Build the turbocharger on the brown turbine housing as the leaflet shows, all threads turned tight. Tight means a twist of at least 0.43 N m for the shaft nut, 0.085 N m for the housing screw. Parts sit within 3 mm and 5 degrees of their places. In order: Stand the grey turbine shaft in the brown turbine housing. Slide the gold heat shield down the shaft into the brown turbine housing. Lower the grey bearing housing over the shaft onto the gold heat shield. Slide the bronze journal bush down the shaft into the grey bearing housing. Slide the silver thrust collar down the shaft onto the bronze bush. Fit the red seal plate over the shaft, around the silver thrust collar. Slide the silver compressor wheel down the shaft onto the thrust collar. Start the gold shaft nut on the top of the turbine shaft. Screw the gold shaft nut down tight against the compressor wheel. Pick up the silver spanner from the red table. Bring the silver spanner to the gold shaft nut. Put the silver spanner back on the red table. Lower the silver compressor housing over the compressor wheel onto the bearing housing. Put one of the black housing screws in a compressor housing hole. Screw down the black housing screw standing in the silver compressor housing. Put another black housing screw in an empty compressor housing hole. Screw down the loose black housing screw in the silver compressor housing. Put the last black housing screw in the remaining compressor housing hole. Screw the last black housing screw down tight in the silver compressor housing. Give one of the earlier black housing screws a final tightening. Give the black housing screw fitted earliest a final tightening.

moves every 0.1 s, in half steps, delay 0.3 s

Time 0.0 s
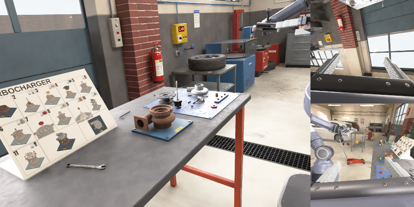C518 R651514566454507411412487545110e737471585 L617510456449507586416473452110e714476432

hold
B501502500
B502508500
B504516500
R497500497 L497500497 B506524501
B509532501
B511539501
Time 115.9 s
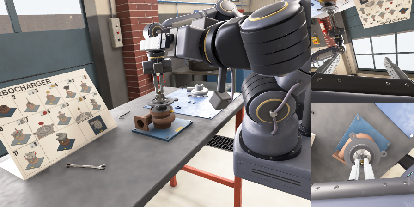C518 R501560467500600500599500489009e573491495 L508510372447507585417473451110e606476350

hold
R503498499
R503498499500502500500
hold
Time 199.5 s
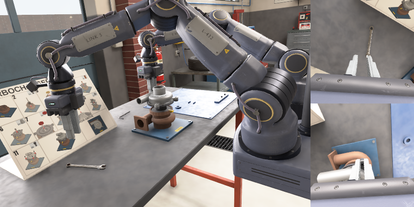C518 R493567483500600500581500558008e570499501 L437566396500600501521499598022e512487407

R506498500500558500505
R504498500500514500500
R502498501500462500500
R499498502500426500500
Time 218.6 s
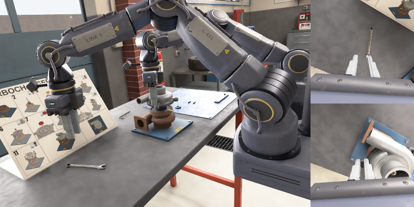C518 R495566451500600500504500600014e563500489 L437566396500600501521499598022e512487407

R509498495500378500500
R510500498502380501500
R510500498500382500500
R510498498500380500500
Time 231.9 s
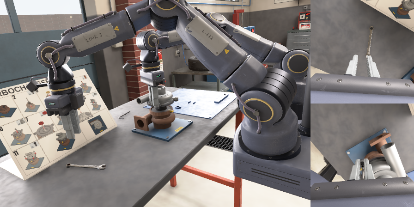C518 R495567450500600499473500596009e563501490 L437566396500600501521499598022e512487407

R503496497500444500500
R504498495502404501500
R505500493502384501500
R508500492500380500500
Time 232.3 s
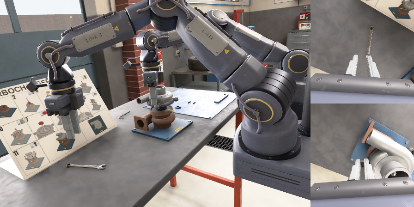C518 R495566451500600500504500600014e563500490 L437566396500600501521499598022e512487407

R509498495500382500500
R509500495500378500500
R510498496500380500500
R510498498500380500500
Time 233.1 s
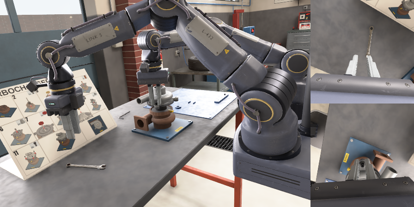C518 R497566449500600500400500496014e561507494 L437566396500600501521499598022e512487407

R508498506500380500500
R508498508500386500500
R505500504500426500500
R504498502
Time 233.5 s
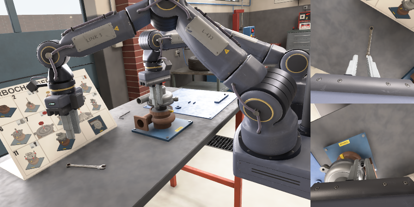C518 R498566450500600500435500424014e561511497 L437566396500600501521499598022e512487407

hold
R504498502500500500500
hold
hold
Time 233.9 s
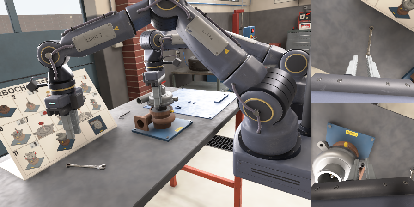C518 R499566450500600500474500404014e561512498 L437566396500600501521499598022e512487407

R503498499500510500493
R503498499500526500500
R502498496500562500500
R498498495500596500500
R498498495500616500500
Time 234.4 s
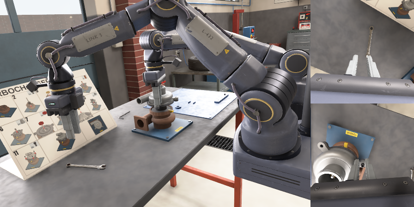C518 R499566450500600500466500406014e561512498 L437566396500600501521499598022e512487407

R495498496499620502500
R496498498500620500500
R496498498500622500500
R496498500500622500500
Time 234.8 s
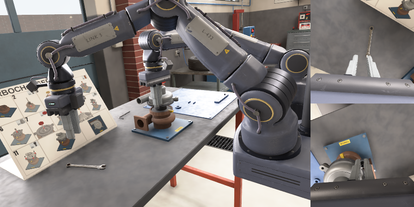C518 R498567449500600500412500452008e561509496 L437566396500600501521499598022e512487407

R495498502502620501500
R496498505502618501500
R498498506500618500500
R498498506500620500500
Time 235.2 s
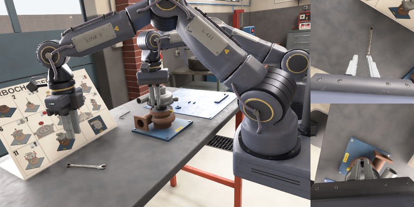C518 R496567449500600500407500536008e561505493 L437566396500600501521499598022e512487407

R499498508500622500500
R501498509502620501500
R501498507502610501505
hold
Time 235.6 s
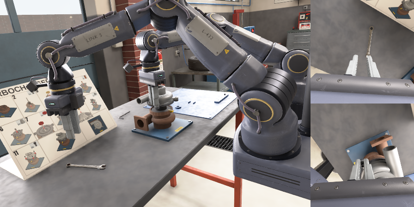C518 R495567450500600500464501593008e562502490 L437566396500600501521499598022e512487407

R502496501500502500500
R503496497500444500500
R504498495499404502500
R507500494499384502500
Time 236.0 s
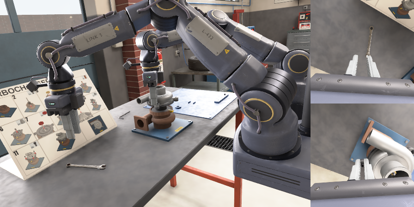C518 R495567451500600500508500600011e563500489 L437566396500600501521499598022e512487407

R507500494500380500500
R507498494502382501500
R509498495500380500500
R510498496500382500500
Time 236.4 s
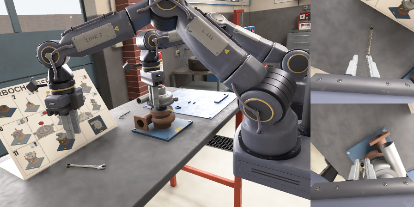C518 R495566450500600500439500579013e562503491 L437566396500600501521499598022e512487407

R512498498500380500500
R511500500500382500500
R510500502500382500500
R509498504500382500500
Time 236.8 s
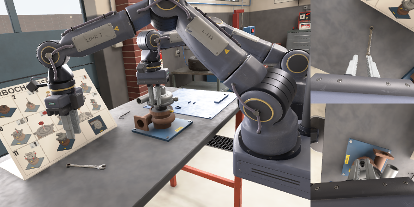C518 R497566449500600500400500507013e561507494 L437566396500600501521499598022e512487407

R508498506500382500500
R508498506500378500500
R507500505500388500493
hold
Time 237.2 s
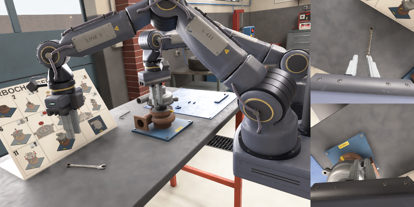C518 R498566450500600500428500431013e561510497 L437566396500600501521499598022e512487407

R504498502500496500500
R501498498500556500500
R500498496500596500500
R498498495500616500500
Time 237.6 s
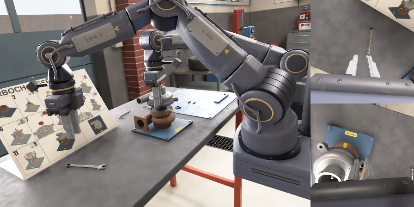C518 R499567450500600500466500406013e561512498 L437566396500600501521499598022e512487407

R497498497500620500500
R496498498500618500500
R496498498500618500500
R496498500500620500500
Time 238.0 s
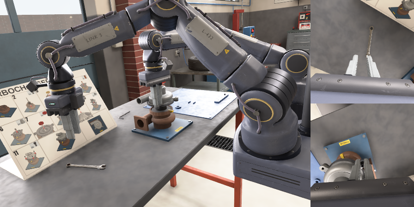C518 R498567449500600500411500454008e561509496 L437566396500600501521499598022e512487407

R495498502502620501500
R496498505502620501500
R496498505500620500500
R498496506500618500500
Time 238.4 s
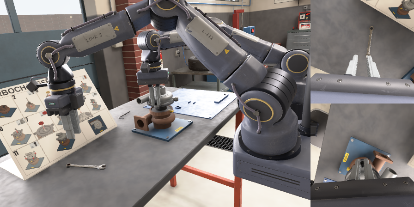C518 R496567449500600500406500535008e561505493 L437566396500600501521499598022e512487407

R500496506500620500500
R501496507502620501500
R501496507502614501500
R502496505500572500500
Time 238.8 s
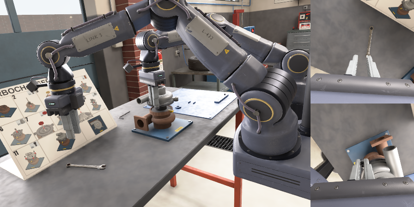C518 R495567450500600499463501593008e562502490 L437566396500600501521499598022e512487407

hold
hold
R504496502502500501500
hold
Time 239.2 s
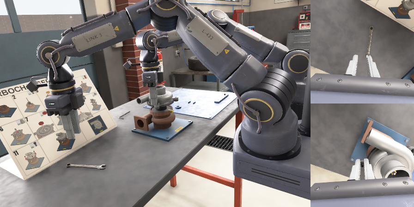C518 R495567451500600499516500599008e563500489 L437566396500600501521499598022e512487407

hold
hold
hold
hold
